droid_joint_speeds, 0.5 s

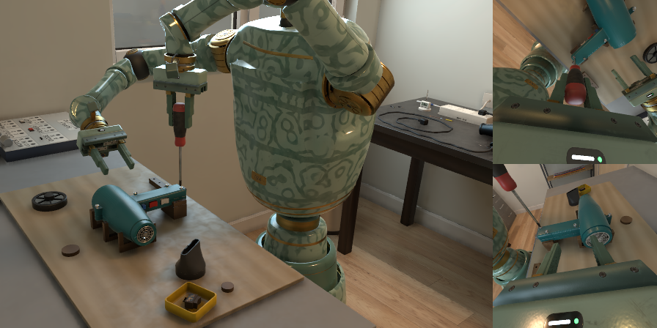R joints 77 61 -87 99 -50 57 -104, 473 -155 119, -1 91 -42, 100 2 1, 56. L joints 145 2 -114 106 152 -75 140, 365 -38 247, 1 0 -100, 57 -82 1, 29. Torso joints 277. Base. Camera 913 911 586, -57 -73 -37, -80 60 4

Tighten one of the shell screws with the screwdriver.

[0.00, 0.00, 0.00, 0.00, 0.00, 0.00, 0.00, 0.49, 0.24, -0.15, -0.26, 0.02, 0.23, 0.31, 0.87, 0.99, 0.000, 0.000, 0.000, 0.000]
